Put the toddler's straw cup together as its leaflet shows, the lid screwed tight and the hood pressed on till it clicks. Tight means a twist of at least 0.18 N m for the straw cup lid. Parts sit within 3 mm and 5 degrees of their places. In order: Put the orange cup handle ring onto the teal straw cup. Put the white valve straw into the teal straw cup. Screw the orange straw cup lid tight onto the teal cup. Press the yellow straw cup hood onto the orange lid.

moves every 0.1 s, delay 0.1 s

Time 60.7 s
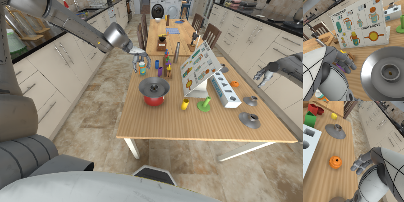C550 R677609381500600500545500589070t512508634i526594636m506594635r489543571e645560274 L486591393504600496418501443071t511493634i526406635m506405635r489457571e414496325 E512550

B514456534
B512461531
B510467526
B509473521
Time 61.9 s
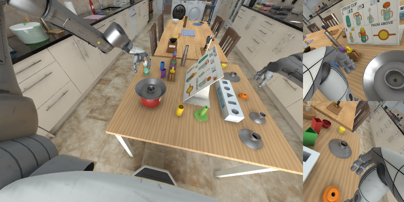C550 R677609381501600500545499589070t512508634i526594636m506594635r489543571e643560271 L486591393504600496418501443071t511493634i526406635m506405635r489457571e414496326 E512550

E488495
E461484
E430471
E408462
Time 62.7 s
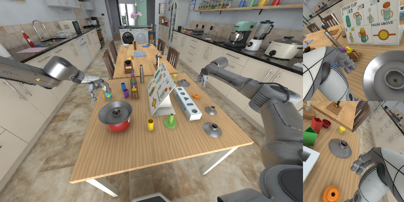C540 R592613442500600501501499600070t512508634i526594636m506594635r489543571e610564328 L415596368505600498451501413071t511493634i526406635m506405635r489457571e380500275 E486539

hold
hold
hold
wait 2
R499504498
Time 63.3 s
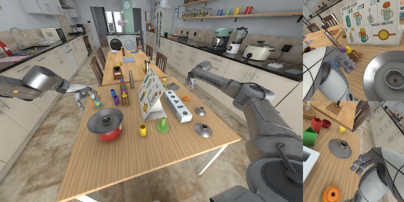C539 R584614445500600501497499600070t512508634i526594636m506594635r489543571e606565332 L410596364505600498455501411071t511493634i526406635m506405635r489457571e378500271 E483538

R500511499
R500521499
R500529500
R500533500500500500500
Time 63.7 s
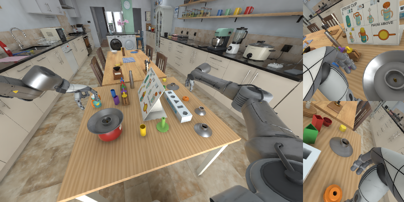C539 R584621445500600500497500600070t512508634i526594636m506594635r489543571e605569332 L410596364505600498455501411071t511493634i526406635m506405635r489457571e378500271 E483538

R500531499
R499523499
R499515499
R499506498
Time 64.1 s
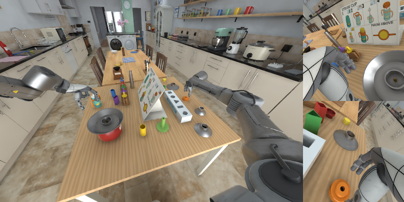C539 R584633445500600500497500600070t512508634i526594636m506594635r489543571e602575333 L410596364505600498455501411071t511493634i526406635m506405635r489457571e378500270 E483538

hold
hold
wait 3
R499498498
R498498498
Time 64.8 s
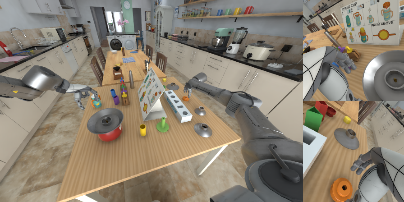C539 R584635445500600500497500600070t512508634i526594636m506594635r489543571e602575333 L410596364505600498455501411071t511493634i526406635m506405635r489457571e378500271 E483538

R498498498
hold
hold
R499501499
R499505499
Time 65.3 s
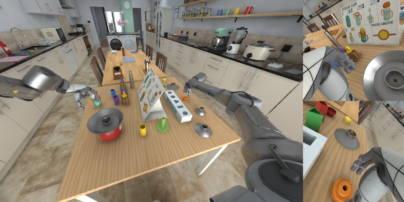C539 R584635445500600500497500600070t512508634i526594636m506594635r489543571e602576333 L410596364505600498455501411071t511493634i526406635m506405635r489457571e378500271 E483538

R500509499
R500513499
R499515498
R499515498500500500500t500501500i500499500m500498500
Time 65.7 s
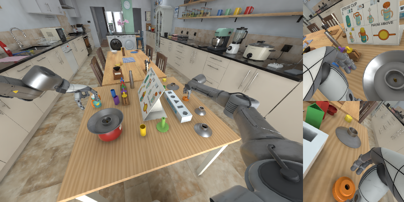C539 R583640446500600500497500600070t512508634i526594636m506594635r489543571e600579333 L410596364505600498455501411071t511493634i526406635m506405635r489457571e378500271 E483538

R500512499t501504500i500496500m500495500
R500510499i500496500
R499507498t501504500i500496500m500495500
R499504498t501504500i500495500m500495500
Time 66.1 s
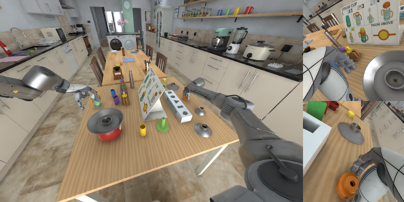C539 R583646446500600500496500600063t512511634i526590636m506589635r489543571e598581333 L410596364505600498455501411071t511493634i526406635m506405635r489457571e378500271 E483538

R500501498t501504500i500495500m500495500
Rt501504500i500495500m500495500
Rt500499500i500495500m501500500
Ri500495500m500501500
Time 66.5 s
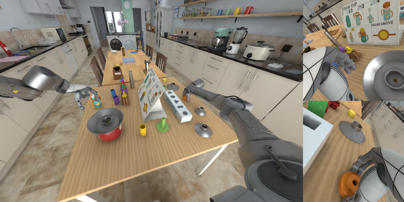C539 R583647446500600500497500600055t513514634i526584636m506585635r489543571e598582333 L410596364505600498455501411071t511493634i526406635m506405635r489457571e378500271 E483538

Rt500505500i500499500m500498500
Rt501513499i499497499m500494499r500500498
Rt502520498i499494499m500491498r500500497
Rt501518498i499492499r500500497
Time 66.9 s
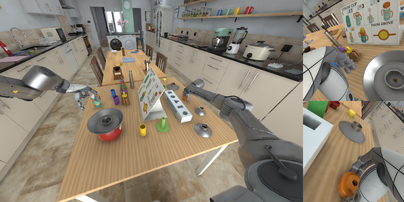C539 R583647446500600500497500600053t513515634i526584635m507584635r489543570e598582333 L410596364505600498455501411071t511493634i526406635m506405635r489457571e378500271 E483538

Rt501518498i499490499m500490498r500500497 Lt500501500i500498500m500498500
R499495498t501518498r500500497 L503499499499500498500
R499490498t501518497r500500497 L507498501498500495500
R500479499500499500500t501519497r500501497e502488503 L513497502496500491500t500501500e497514509
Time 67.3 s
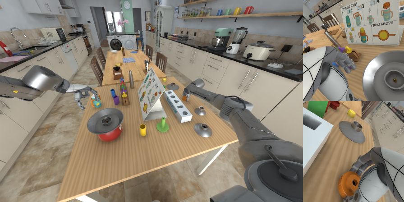C539 R583646445500600500497500600052t513515634i526583636m507584635r489543566e598581333 L411596364507600497455501411073t511493634i526404635m506404635r489457571e378501271 E483538

R499470498500498500500t501519497r500501497 L518497503494500488500e495520511
R495464492500495500500t501518497r500501497 L521498504493501486500e495524514
R490465483500492500500t501518498 L523497505492501485500e496526516
R485471472500490501500t501518498r500501498 L523497505492500484500e497528516
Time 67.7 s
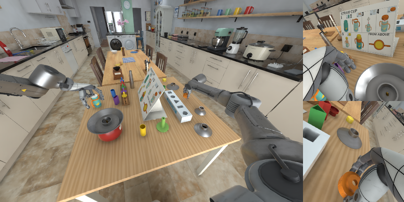C539 R582633444500600500491500600052t513515634i526583636m507584635r489545562e606573331 L420595366525596487454500411074t511494634i526404635m506404635r489457571e376509276 E483538

R480480463499489501500t501518498r500502499 L523498505492500484500e497529515
R477486457499488500500t501519497 L523498505492500484500e498530515
R474489455499487500500t501519497 L523498505492500484500
R473490454499488501500t501519497 L524499504492500484500
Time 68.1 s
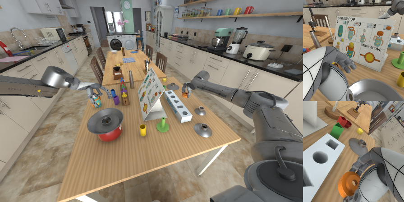C539 R573626428501600501475499597052t513515634i526583636m507584635r489547561e619568321 L432594368547585475454499411074t511494634i526404635m506404635r489457571e376520282 E483538

R474489453499488501500t501519497 L524499505493500484500
R474490453499488501500t501519497 L524499505493500484500
R474490454498487501500t501519497 L524499504492500484500
R474490454498487501500t501519498 L524499504492500484500
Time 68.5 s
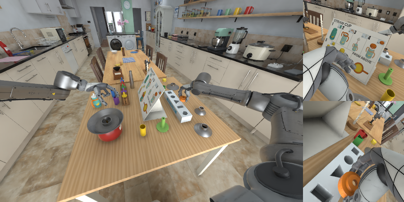C539 R562621408501600501457499591052t513515634i526583636m507584635r489547561e628563313 L443592371565568465453500412074t511494634i526404635m506404635r489457571e378530288 E483538

R473489454499488501500t501518498 L524499505492500484500
R473489454499488501500t501519497 L524499505492499484500
R474489454499488501500t501519497 L525499504492499485500
R474490453499488500500t501519497 L524500503493500486500
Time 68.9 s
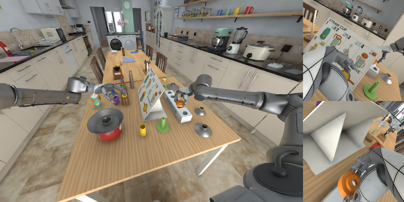C539 R550617388500600501442499581052t513515634i526583636m507584635r489547561e633559308 L455591373578546458453500412074t511494634i526404635m506404635r489457571e382541294 E483538

R474490454499487500500t501519497 L521500503494500487500
R472489455499487500500t501519497 L515499502495500489500
R471489458499488501500t501519497 L509499501497500493500
R466489467499488501500t501518497e491500513 L505500499498500497500
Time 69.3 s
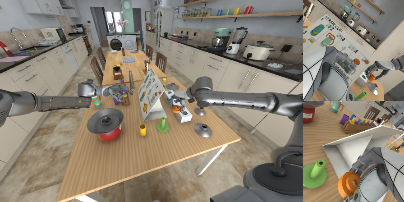C539 R539613369500600501428500569052t513515634i526583636m507584635r489547561e634556306 L463590375584528454452500412074t511494634i526404635m506404635r489457571e386548298 E483538

R461489478499487500500t501518497e483506523
R455489490499487500500t501519498 L499499499
R450488499499488500500t501519498
R448488503499488500500t501519498
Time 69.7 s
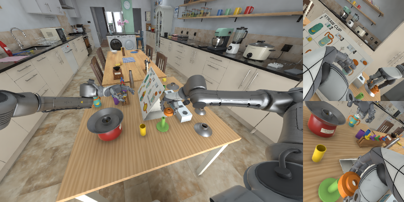C539 R521607361500600500416500554052t513515634i526583636m507584635r489547561e623559319 L464589375585526454452500412074t511494634i526404635m506404635r489457571e386548298 E483538

R448488503500488501500t501519497
R449488503501488501500t501519497
R450488503500488500500t501519497
R452488503500489500500t501519497
